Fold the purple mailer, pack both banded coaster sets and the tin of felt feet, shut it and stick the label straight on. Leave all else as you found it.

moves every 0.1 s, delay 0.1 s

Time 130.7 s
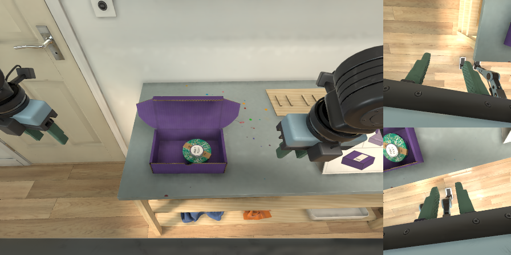C550 R551585301500597523600500500030e624553275 L412595318500599511599501483059e362556254 E500550

R500517500e496532510 L500515500501500500500e500529504
R500515500501500500500e496530510 L500514501e500529504
R501511500e495528511 L501511501501500500500e501528505
R500503500502500500500e494519510 L501503501502500500500e501521505
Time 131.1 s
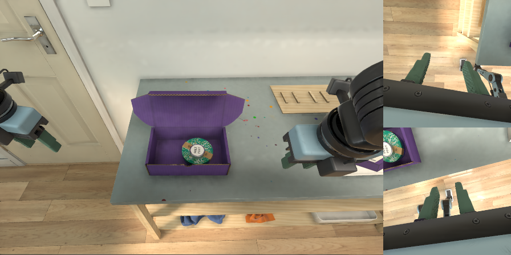C550 R551583295500597524600500500030e623559273 L412592312501599512599502483059e362561249 E500550

Re496508505 L500498500e501510502
R500499500
hold
hold
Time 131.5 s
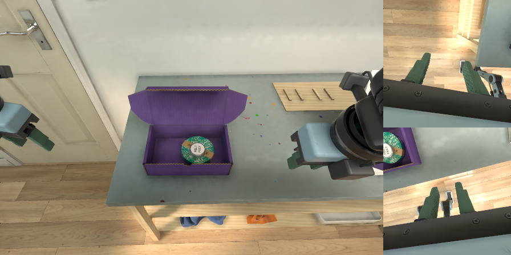C550 R551578292500596526600500500030e621558273 L412587309501599514599502483059e362561248 E500550

L500501500
B494500500
B484500500
B478500500
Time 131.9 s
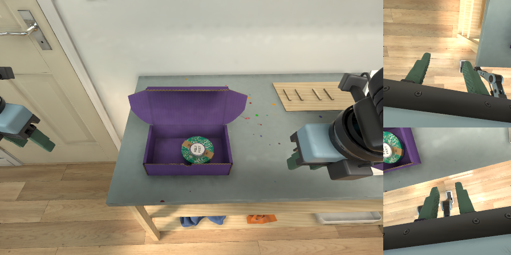C550 R551579292500597526600500500030e621558272 L412588309501599514599502483059e362561247 E500550

B482500500
hold
hold
hold
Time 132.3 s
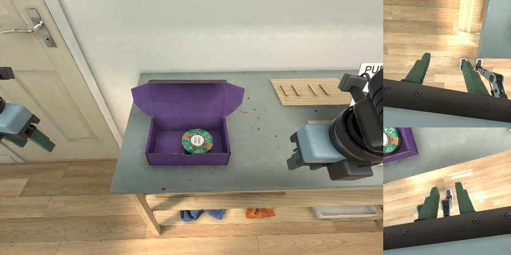C550 R551578292500596526600500500030e621558274 L412588310501599515599502483059e362561249 E500550

hold
hold
hold
hold
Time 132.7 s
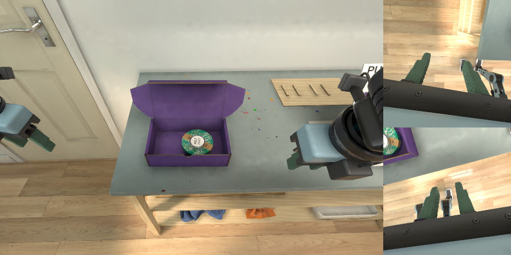C550 R551578292500597526600500500030e621558273 L412588309501599514599502483059e362561248 E500550

R497501526503486505500e515488487 L515497519504512494496
R494500550506473510500e525484477 L530493537508523487500
R496500560508468512500e517494480 L536491544509527485496
R495500560509467512500e508506488 L536491544510528485496
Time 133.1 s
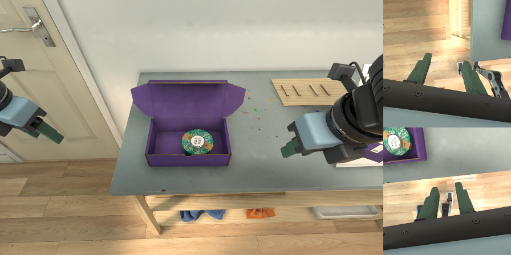C550 R550578302488595529598507520030e627554268 L418586317512597518594494466055e365563252 E500550

R494500559509468512500e500510497 L535492542510528485500
R493499558509468512500 L534491541510527485496
R494499556509468512500 L534491540510527485500
R495500554509469512500 L533491538509526486496
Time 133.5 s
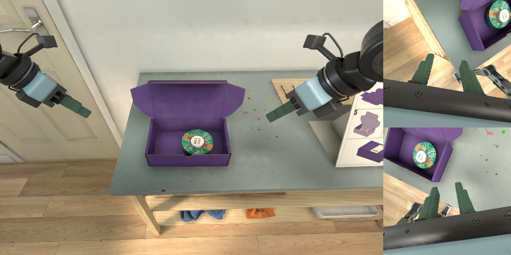C550 R547578328458587526575517565030e626558267 L434582336542589520569483429047e375569265 E500550

R495500549508472511500 L531493534508523488500
R495501544507475509500 L529496530508520489496
R491504536506479508500 L527501524507517491500
R483515523504487505500 L525512515504510494496
